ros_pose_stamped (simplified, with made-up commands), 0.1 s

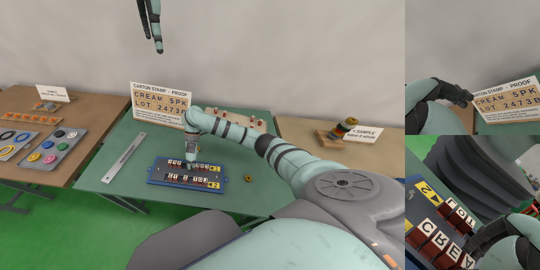R 359 -113 45, -5 1 -100, -85 53 5, 13, tips 12 26 104, 20 51 106, 5 52 105. L 462 -74 470, 0 0 -100, -100 0 0, 81, tips 13 10 103, 20 -89 104, 5 -89 105. Base. Head -23 47. Camera 104 -33 570, 58 -26 -77, -39 -92 3
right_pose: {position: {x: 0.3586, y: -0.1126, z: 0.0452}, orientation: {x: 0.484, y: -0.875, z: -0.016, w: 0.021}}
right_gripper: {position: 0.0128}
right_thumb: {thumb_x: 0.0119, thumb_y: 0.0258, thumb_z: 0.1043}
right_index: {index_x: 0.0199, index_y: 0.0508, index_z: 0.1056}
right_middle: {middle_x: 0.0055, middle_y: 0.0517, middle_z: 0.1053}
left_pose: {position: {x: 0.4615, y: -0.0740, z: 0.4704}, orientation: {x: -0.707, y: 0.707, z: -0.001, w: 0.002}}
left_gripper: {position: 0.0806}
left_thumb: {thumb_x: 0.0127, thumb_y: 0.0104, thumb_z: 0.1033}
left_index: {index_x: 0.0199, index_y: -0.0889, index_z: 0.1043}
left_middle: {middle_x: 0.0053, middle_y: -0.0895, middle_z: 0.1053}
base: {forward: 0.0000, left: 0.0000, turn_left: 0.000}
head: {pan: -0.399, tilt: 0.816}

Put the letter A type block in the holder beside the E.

right_pose: {position: {x: 0.3587, y: -0.1127, z: 0.0427}, orientation: {x: 0.483, y: -0.875, z: -0.024, w: 0.016}}
right_gripper: {position: 0.0003}
right_thumb: {thumb_x: 0.0144, thumb_y: 0.0423, thumb_z: 0.0985}
right_index: {index_x: 0.0184, index_y: 0.0417, index_z: 0.1026}
right_middle: {middle_x: 0.0051, middle_y: 0.0442, middle_z: 0.1024}
left_pose: {position: {x: 0.4621, y: -0.0732, z: 0.4704}, orientation: {x: -0.707, y: 0.707, z: -0.001, w: 0.002}}
left_index: {index_x: 0.0200, index_y: -0.0890, index_z: 0.1043}
left_middle: {middle_x: 0.0054, middle_y: -0.0895, middle_z: 0.1053}
base: {forward: 0.0001, left: 0.0000, turn_left: 0.000}
